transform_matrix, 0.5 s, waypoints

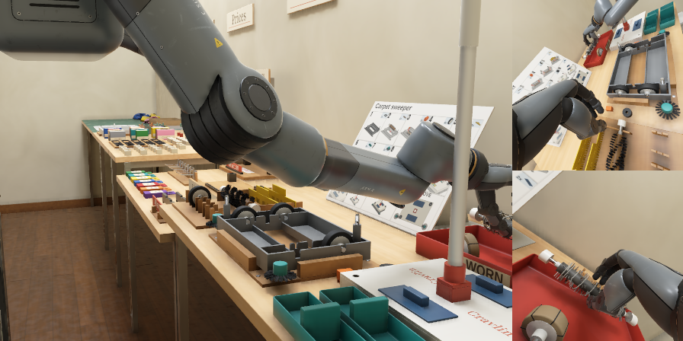R 736 -215 907, 44 -5 -90, 89 -9 44, 33, tips 17 22 123, 26 72 125, 6 72 124, -14 43 56. L 446 260 973, -1 0 -100, -68 73 1, 12, tips 17 -33 123, 25 -61 125, 6 -61 124, -13 -40 66. Base. Camera 43 -846 1130, 34 92 -16, 94 -35 0
right matrix: 0.098 0.893 0.440 0.736 0.995 -0.086 -0.049 -0.215 -0.006 0.442 -0.897 0.907; gripper: 0.033; thumb: 0.017 0.022 0.123; index: 0.026 0.072 0.125; middle: 0.006 0.072 0.124; ring: -0.014 0.043 0.056
left matrix: -0.733 -0.680 -0.011 0.446 -0.680 0.733 0.002 0.260 0.007 0.009 -1.000 0.973; gripper: 0.012; thumb: 0.017 -0.033 0.123; index: 0.025 -0.061 0.125; middle: 0.006 -0.061 0.124; ring: -0.013 -0.040 0.066
base: 0.000 0.000 0.000

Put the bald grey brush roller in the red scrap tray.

right matrix: 0.107 0.892 0.439 0.734 0.994 -0.093 -0.053 -0.219 -0.006 0.442 -0.897 0.863; gripper: 0.018; thumb: 0.018 0.036 0.120; index: 0.025 0.063 0.123; middle: 0.006 0.064 0.122; ring: -0.013 0.043 0.056
left matrix: -0.733 -0.680 -0.011 0.446 -0.681 0.733 0.002 0.260 0.007 0.009 -1.000 0.973; thumb: 0.017 -0.032 0.123; index: 0.025 -0.062 0.125; middle: 0.006 -0.061 0.125
